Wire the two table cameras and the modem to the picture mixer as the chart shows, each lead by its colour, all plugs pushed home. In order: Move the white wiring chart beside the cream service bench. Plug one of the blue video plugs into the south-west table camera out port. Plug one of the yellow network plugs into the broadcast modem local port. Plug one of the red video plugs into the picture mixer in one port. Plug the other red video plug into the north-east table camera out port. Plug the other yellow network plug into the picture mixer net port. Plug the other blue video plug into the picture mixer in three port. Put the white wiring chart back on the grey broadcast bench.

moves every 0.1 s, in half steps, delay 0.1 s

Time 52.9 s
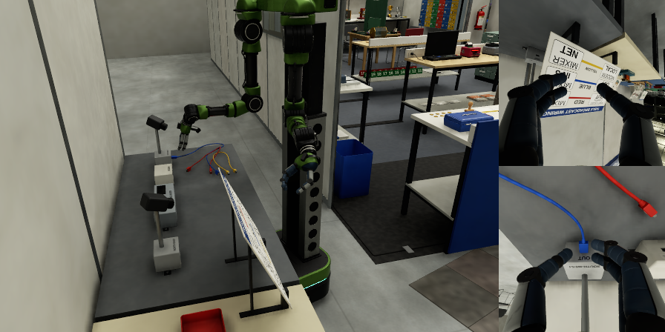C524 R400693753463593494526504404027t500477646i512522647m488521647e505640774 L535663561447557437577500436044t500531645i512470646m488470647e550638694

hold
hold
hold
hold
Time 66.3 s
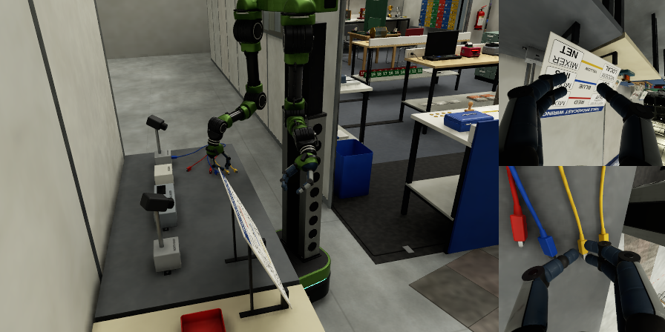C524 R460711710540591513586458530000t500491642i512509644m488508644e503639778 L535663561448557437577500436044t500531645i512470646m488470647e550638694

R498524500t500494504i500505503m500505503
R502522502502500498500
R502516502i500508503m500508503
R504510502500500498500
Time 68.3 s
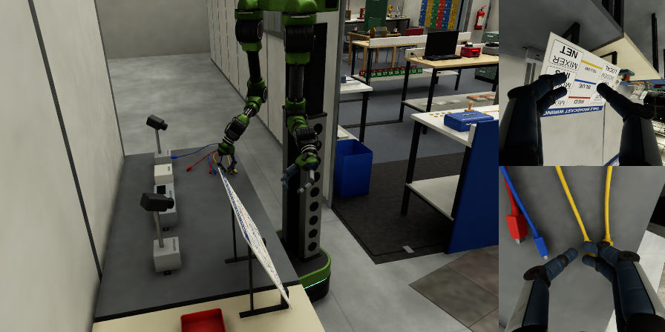C524 R464714712501600497595500532006t500485646i512509643m488507644e507635797 L536662561447557437577500436044t500531645i512470646m488470647e550638694

Ri500511509m500518507
Rt500506500i500503505m500503504
Ri500501504m500500503
Rt500506500i500501503m500499502
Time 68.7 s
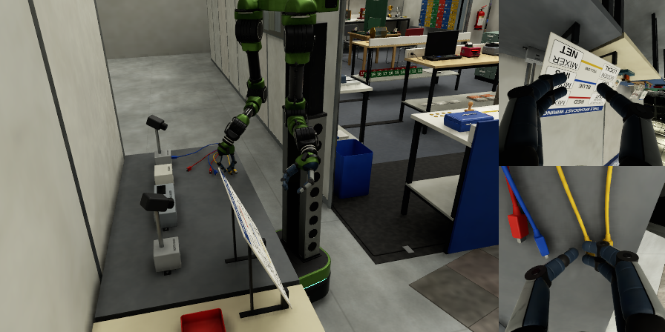C524 R464714711501600497595500532000t500489646i512503642m488503644e507636797 L536663561447557437577500436044t500531645i512470646m488470647e550638694

Rt500506500i500504505m500502503
R500508502i500501503m500501502
R504486504i500497501
R504472504t500506497i500495498m500494498
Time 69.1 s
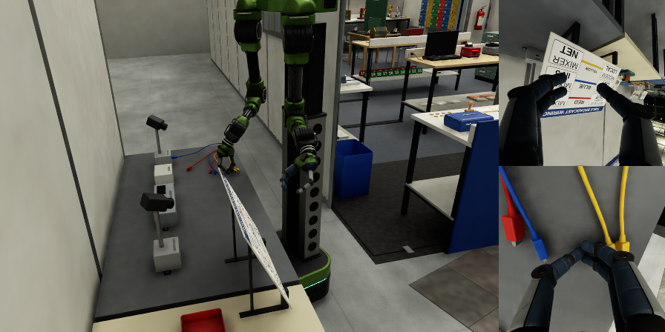C524 R464716712501600497595500532000t500494646i512506647m488505647e507636797 L535663561448557437577500436044t500531645i512470646m488470647e550638693

R502458502t500509495i500494497m500492497
R502460502t500511494i500493496m500491496
R500474500t500515492i500489495m500488494
Rt500515492i500489495m500487494
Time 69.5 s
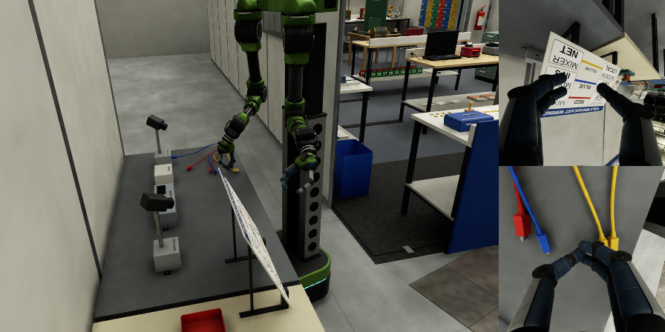C524 R464710712501600496595500532000t500497644i512504645m488503646e507635799 L535662561447557437577500436044t500531645i512470646m488470647e550638693

R500496500m500488494
Rt500512494i500491496m500490495
Rt500509495i500493497m500492496
Rt500504498i500497499m500496498
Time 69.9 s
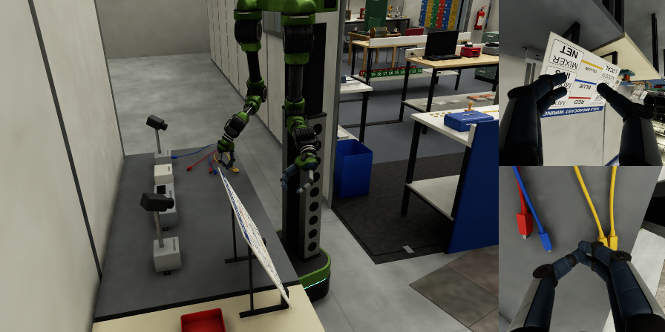C524 R464710712501600496595500532000t500497644i512504646m488503646e507635799 L535663561447557437577500436044t500531645i512470646m488470647e550638693

Rt500499500i500501500m500500499
Rt500499500i500501500m500500499
Rt500497500i500504500m500503500
Rt500488501i500512501m500512501
Rt500478501i500520501m500521501
Rt500479501i500519501m500521501
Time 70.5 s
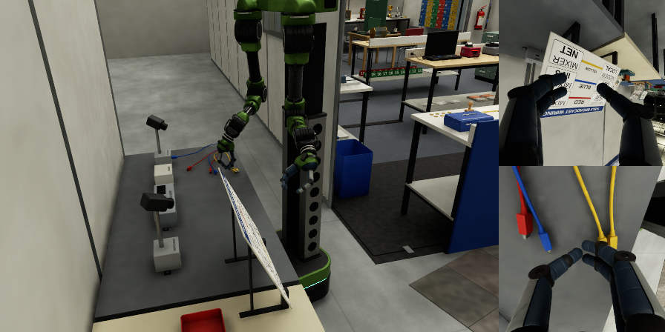C524 R464710712501600496595500532013t500485645i512515646m488514647e507635799 L535663561447557437577500436044t500531645i512470646m488470647e550638694

Rm500514500
hold
Ri500502500m500502500
hold
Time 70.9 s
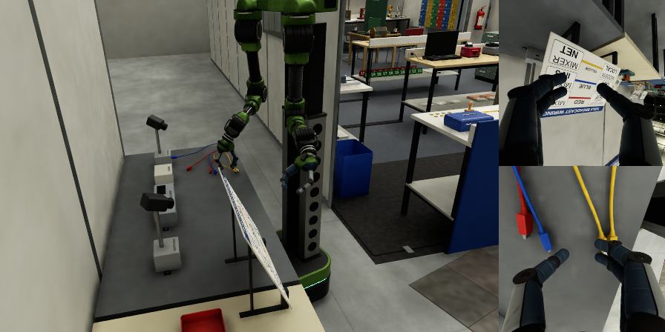C524 R464710712501600496595500532039t500472646i512527647m488527647e507635799 L535663561447557437577500436044t500531645i512470646m488470647e550638694

R502492500498500500500
R502482498
R502476496498498498500
R502480496498498498500
R502486498
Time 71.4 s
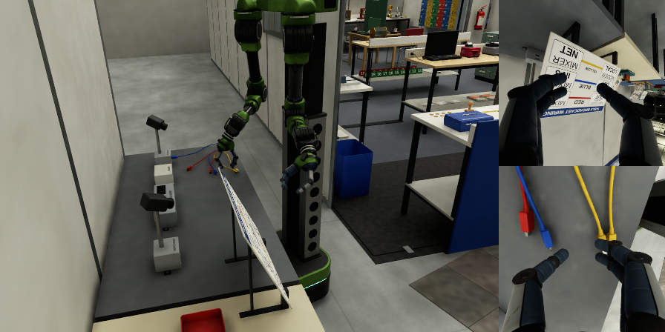C524 R464707711501600496595500532039t500471646i512527647m488528647e508635800 L535663561447557437577500436044t500531645i512470646m488470647e550638694

hold
R500496500
hold
hold
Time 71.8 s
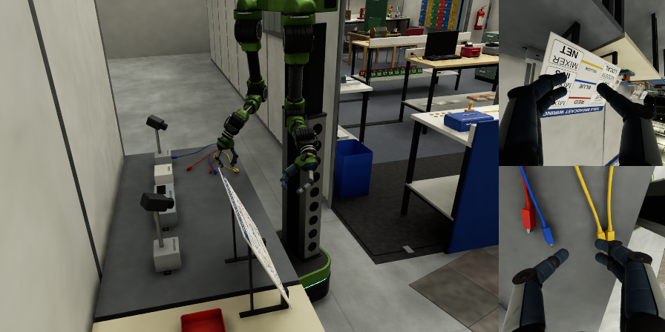C524 R464706711502600495595500533039t500471646i512527647m488528647e508635800 L535663561447557437577500436044t500531645i512470646m488470647e550638693

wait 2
R512510508500494500500t500505500i500494500m500494500
R524518515500486502500
R533526521502480502500t500505500i500494500m500494500
R535528521502480502500i500498499m500497499
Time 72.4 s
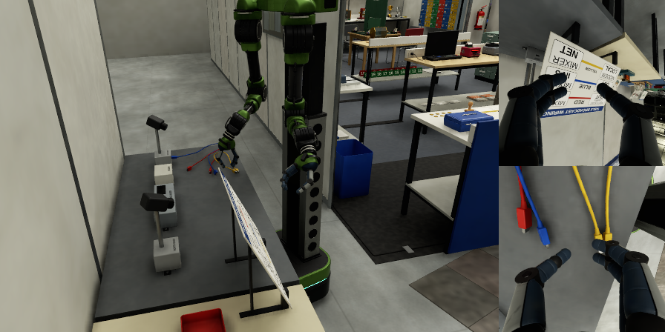C524 R467708713501600496592501538029t500476646i512522647m488522647e508634802 L535663561447557437577500436044t500531645i512470646m488470647e550638693

R530528517502482500500t500508498i500494498m500493498
R524528513500486500500t500503499i500497499m500497499
R516528510t500507498i500494499m500494499
R510528506500494500500t500498501i500502501m500502501
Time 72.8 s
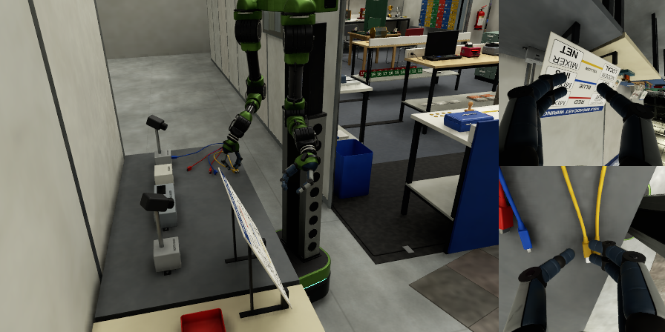C524 R471713715501600496589501546019t500482644i512517645m488517646e507633805 L535663561447557437577500436044t500531645i512470646m488470647e550638694

R504526504
R502530502i500503501m500507503
R502528502m500510504
Ri500505503m500512506
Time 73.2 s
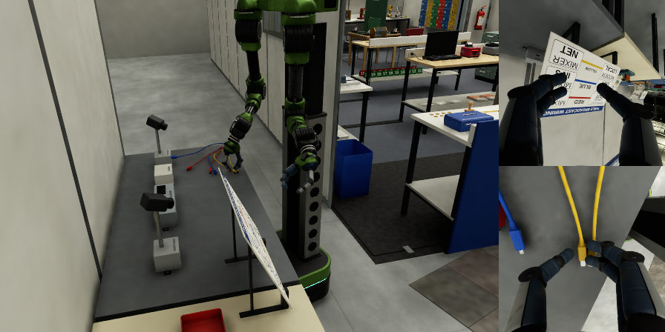C524 R472714715502600496588501548016t500479645i512515644m488511642e507633805 L535662561447557437577500436044t500531645i512470646m488470647e550638694

Ri500507504m500514507
Ri500508504m500516507
Ri500509504m500518508
Ri500510505m500520508
Rt500505500i500502503m500507506
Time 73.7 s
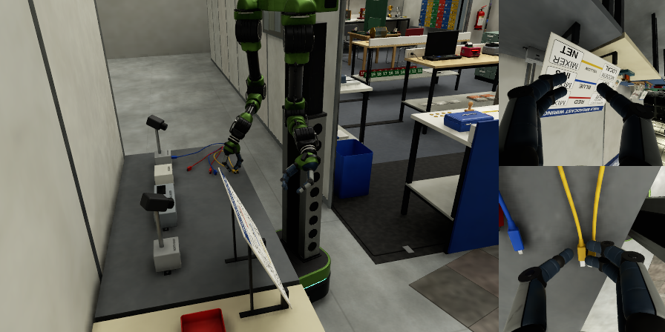C524 R472714715502600496588500548017t500479645i512515644m488511642e507633805 L535663561447557437577500436044t500531645i512470646m488470647e550638694

Ri500500502m500505505
Rt500505500i500500502m500504505
Rt500505500i500500503m500505505
Rt500501500m500510506
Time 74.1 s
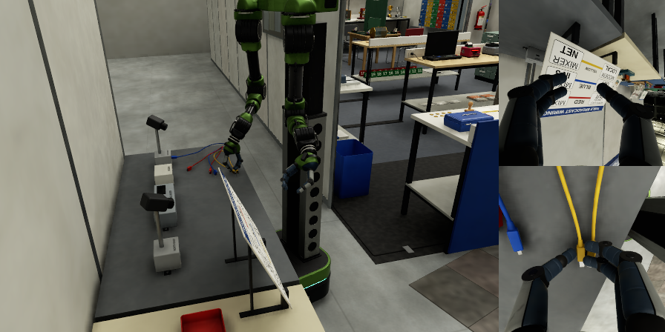C524 R472714715502600496588500548009t500484646i512511644m488507641e507633805 L535662561447557437577500436044t500531645i512470646m488470647e550638694

Rt500500499i500501503
Rt500500499i500500502
hold
Ri500500502
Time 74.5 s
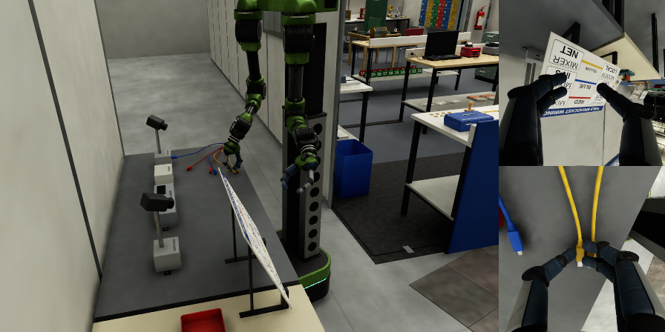C524 R472715715502600496588500548008t500483645i512509644m488506641e507633805 L535662561447557437577500436044t500531645i512470646m488470647e550638694

Rt500501500
Rt500501500i500500502
Ri500500502
Ri500499502
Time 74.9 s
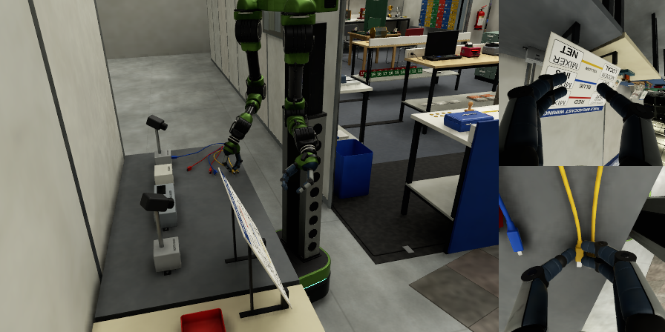C524 R472715715502600496588500548007t500482646i512507645m488505641e507633805 L535662561447557437577500436044t500531645i512470646m488470647e550638694

Rt500501500i500499502
Ri500498502
Ri500502501m500510506
Rt500509497i500496498m500497500
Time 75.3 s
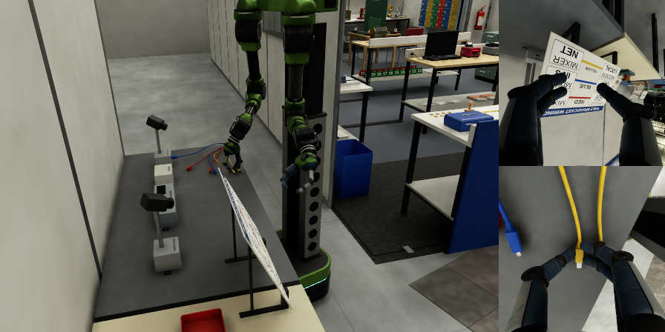C524 R472716716502600496588500547011t500483646i512506646m488514646e506633805 L535663561447557437577500436044t500531645i512470646m488470647e550638693

Rt500516494i500491495m500489496
Rt500519491i500487493m500486494
Rt500518492i500487494
hold
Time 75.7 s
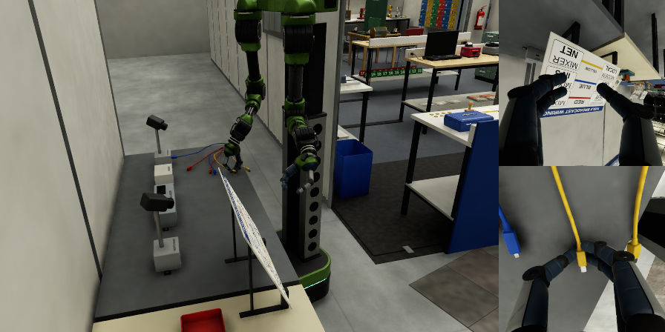C524 R472717715501600497588501547006t500486644i512507645m488512645e506633805 L535662561447557437577500436044t500531645i512470646m488470647e550638693

hold
R502498502
R502482502
R500466502
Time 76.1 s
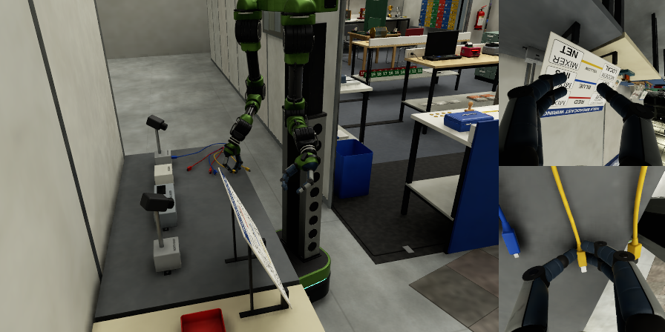C524 R472716715501600497588501547006t500486644i512507646m488512645e506633805 L535663561447557437577500436044t500531645i512470646m488470647e550638693

R500454500t500514494i500488495m500491496
R500460500t500511496i500490496m500493497
R502474500
hold
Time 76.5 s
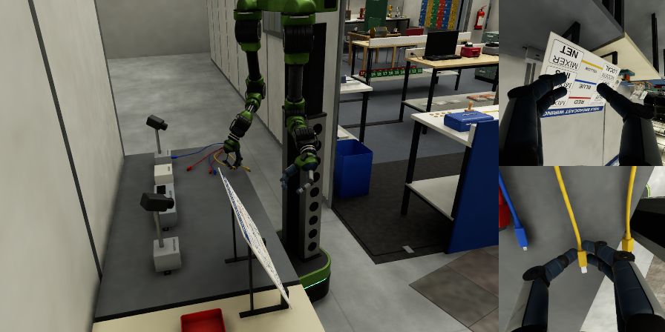C524 R472710715501600497588501547007t500487644i512508646m488512646e507632807 L535662561447557437577500436044t500531645i512470646m488470647e550638693

hold
hold
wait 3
R500502500
hold
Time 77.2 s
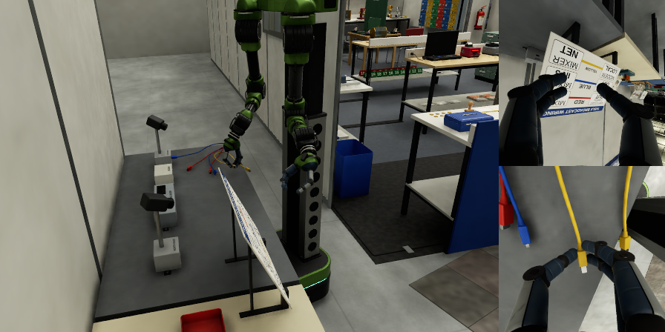C524 R472709715501600497588500547007t500487644i512508646m488512646e507632807 L535663561447557437577500436044t500531645i512470646m488470647e550638694

hold
hold
R484504492500498500500
R468508485500494500500
R457512479500492500500
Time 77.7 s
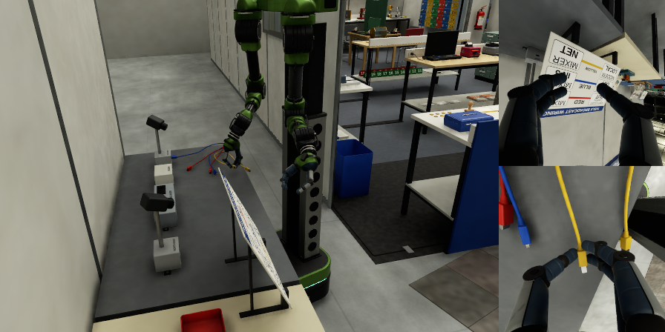C524 R471710715501600497588500548007t500487644i512508646m488512646e508633805 L535662561447557437577500436044t500531645i512470646m488470647e550638694

R455514477500492500500
R462518481500492500500
R470520485
R482526492500496500500
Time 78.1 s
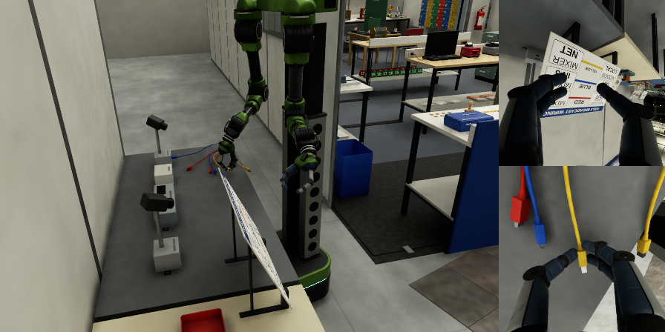C524 R464712711502600497585500552007t500487644i512508646m488512646e510635799 L535663561447557437577500436044t500531645i512470646m488470647e550638694

R492526496
R498520500
R500512502
hold
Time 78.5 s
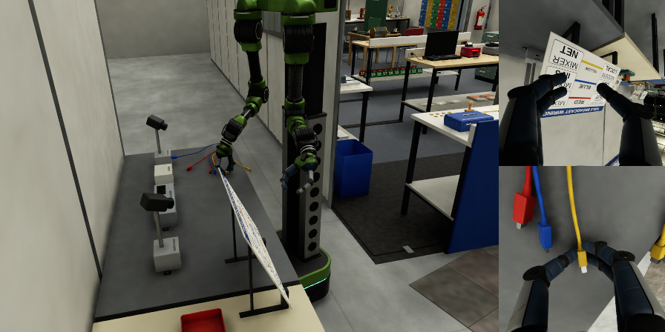C524 R462716710502600497585500553007t500487644i512508646m488512646e509635797 L535663561447557437577500436044t500531645i512470646m488470647e550638693

Rt500512495m500492497
Rt500514494i500488495m500490496
Rt500515493i500486494m500489496
Rt500513494i500489495m500491496
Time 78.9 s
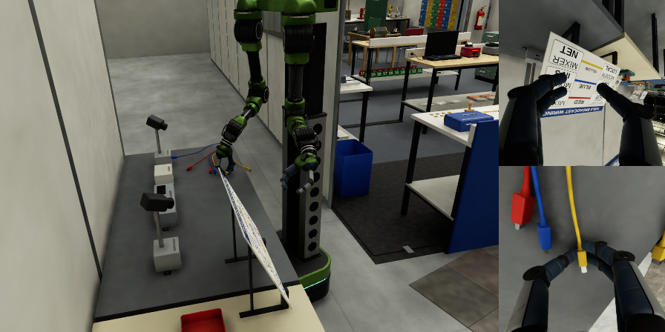C524 R462716710502600497585500553006t500487644i512508646m488512646e509635797 L535663561447557437577500436044t500531645i512470646m488470647e550638694

Rt500504498i500499498m500498499
Rt500494501i500510500m500507501
Rt500490502i500514501m500509501
Rt500490502i500514502m500509501
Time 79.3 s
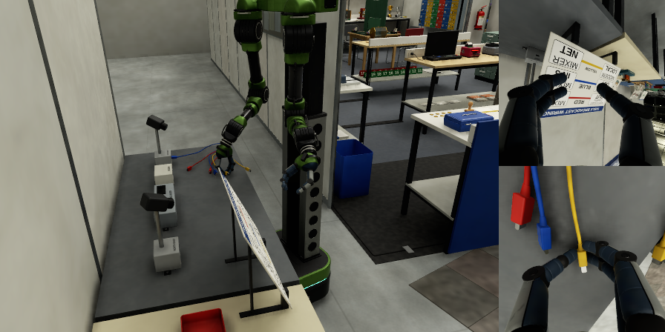C524 R462717710502600497585500553012t500485644i512512645m488515646e509636797 L535663561447557437577500436044t500531645i512470646m488470647e550638694

Rt500490501i500512501m500507500
Rt500492501i500510501m500503500
hold
R500496502t500498500i500504501
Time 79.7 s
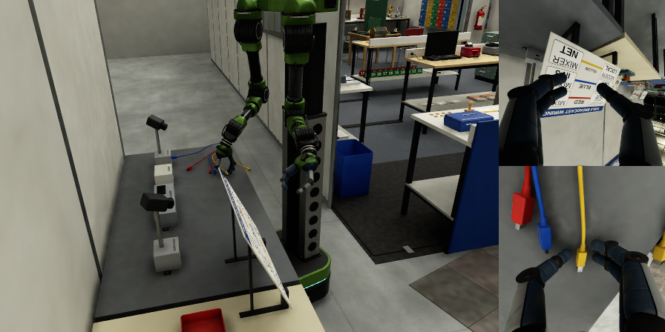C524 R462716710502600497585500553031t500475645i512523646m488523646e509635797 L535663561447557437577500436044t500531645i512470646m488470647e550638694

R500484502t500506499i500496500m500496499
R504474506498498502500t500513496i500490498m500491498
R510468514t500519494i500484496m500487496
R521470528500498502500t500497502i500501501m500503501
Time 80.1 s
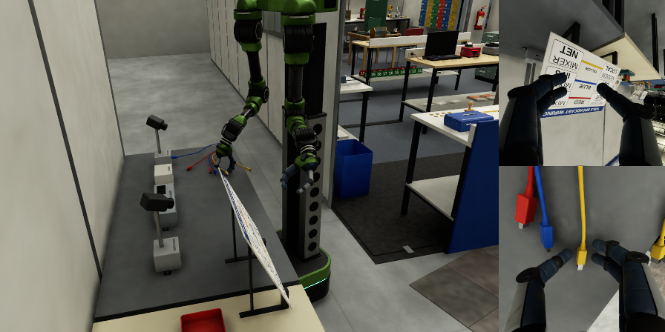C524 R462714711502600497585501553018t500483643i512518645m488517645e510635799 L535663561447557437577500436044t500531645i512470646m488470647e550638694

R531476543i500506502
R539484557
R546488567502500500500t500495501
R550490573504498502500
